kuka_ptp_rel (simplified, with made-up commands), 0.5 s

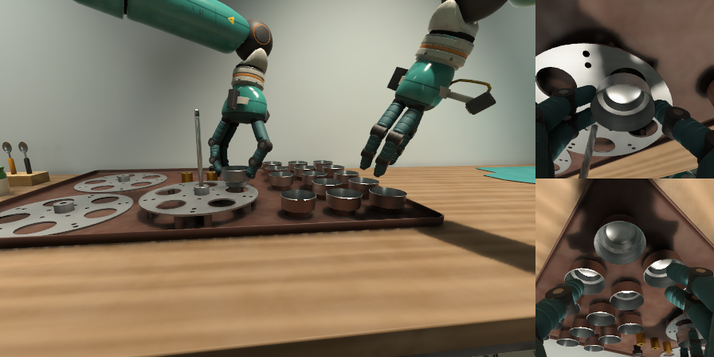R joints 117 36 -75 69 -80 71 72, 614 55 91, 9 35 -93, -97 25 0, 75, tips 0 -46 146, 12 45 146, -12 45 146. L joints 120 70 -96 79 -67 92 -62, 544 298 68, -25 2 -97, -8 -100 0, 48, tips 0 33 145, 12 -32 147, -12 -32 147. Torso joints 374. Base. Head 27 13. Camera 177 43 149, 87 45 -22, 46 -89 0

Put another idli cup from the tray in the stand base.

R: PTP_REL {A1 -0.85, A2 0.37, A3 -0.21, A4 0.47, A5 -0.38, A6 -0.67, A7 -0.22}
R: GRIP(61.8)
R: SET_thumb({thumb_x 0.0, thumb_y 5.4, thumb_z 0.2})
R: SET_index({index_x 0.0, index_y -4.9, index_z -0.1})
R: SET_middle({middle_x 0.0, middle_y -4.9, middle_z -0.1})
L: PTP_REL {A1 -0.20, A2 -0.52, A3 -0.13, A4 0.13, A5 -0.21, A6 -0.11, A7 0.60}
L: GRIP(32.8)
